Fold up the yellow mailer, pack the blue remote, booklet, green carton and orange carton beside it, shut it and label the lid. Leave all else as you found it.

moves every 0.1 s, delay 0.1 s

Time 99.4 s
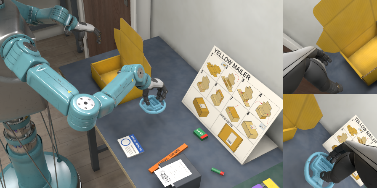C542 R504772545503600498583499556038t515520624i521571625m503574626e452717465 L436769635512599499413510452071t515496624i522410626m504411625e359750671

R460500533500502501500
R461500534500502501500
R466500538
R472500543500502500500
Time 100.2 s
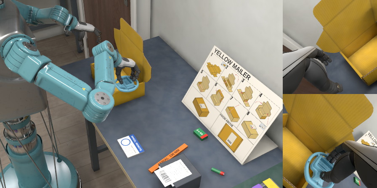C542 R479772578502600498586499552038t515520624i521571625m504574626e461733493 L436768635512599499413510452071t515496624i522410626m504411625e359750671

R478500547
R479500547500502500500
R479500547500502500500
R480503544501502500500
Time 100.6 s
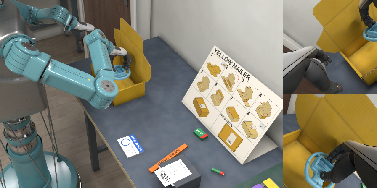C542 R470772599502600498587499549038t515520624i521571625m504574626e461739517 L436769635512599499413510452071t515496624i522410626m504411625e359750671

R487520527
R495540509e490513504
R500550500e490515494
R501548499e489516494
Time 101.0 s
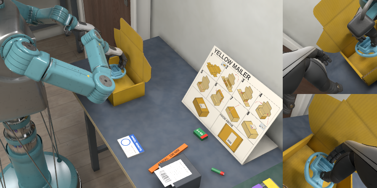C542 R467789606502600498588499548038t515520624i521571625m504574626e457744523 L436769635512599499413510452071t515496624i522410626m504411625e359750671

R500536499e491513496
R500522499e495507498
R500510499
hold
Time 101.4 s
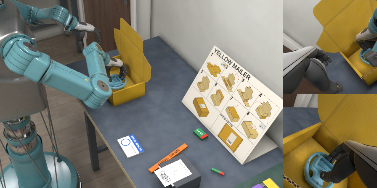C542 R467797606502600499588499548038t515519624i521571625m504574626e455747522 L436769635512599499413510452071t515496624i522410626m504411625e359750671

hold
Rt500514498i500492499m500493498
Rt500505499i500497499m500498499
Rt500499500i500501500m500501500
Rt500499500i500502500m500502500
Rt500498500i500503500m500503500
Rt500498500i500504500m500503500
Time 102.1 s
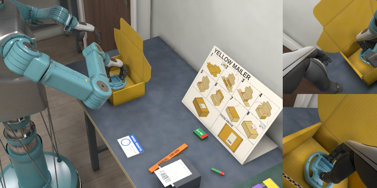C542 R467797606502600499588498548042t515517624i520572625m504576625e455748521 L436769635512599499413510452071t515496624i522410626m504411625e359750671

Rt500495500i500509500m500505500
Rt500488500i500516500m500510500
Rt500486500i500519500m500514500
R500500500t500484500i500517500m500516500
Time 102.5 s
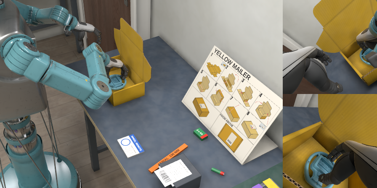C542 R467797606502600499588499548065t515507625i521587625m504586626e455748521 L436769635512599499413510452071t515496624i522410626m504411625e359750671

Rt501487500i501515500m500517500
Rt500486499m500515500
Ri500504500
Rt500495499i500503499
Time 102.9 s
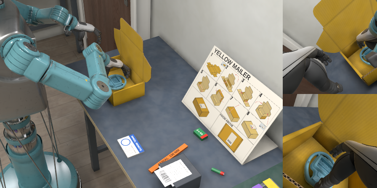C542 R467798606502600499588499548096t515490624i521602625m504605626e455748521 L436769635512599499413510452071t515496624i522410626m504411625e359750671

hold
hold
Ri500501500
hold
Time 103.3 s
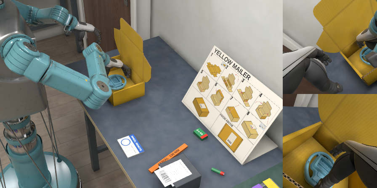C542 R467797606502600499588499548096t515488623i521605624m504606626e455748521 L436769635512599499413510452071t515496624i522410626m504411625e359750671

hold
hold
R500497500
R500480500
R500462499
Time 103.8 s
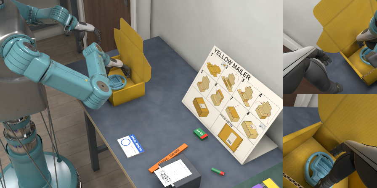C542 R467796606502600499588499548096t515489623i521605625m504606626e455747521 L436769635512599499413510452071t515496624i522410626m504411625e359750671

R496455495
R494458487
R500475469e510489475
R508492453499501500500e508491455
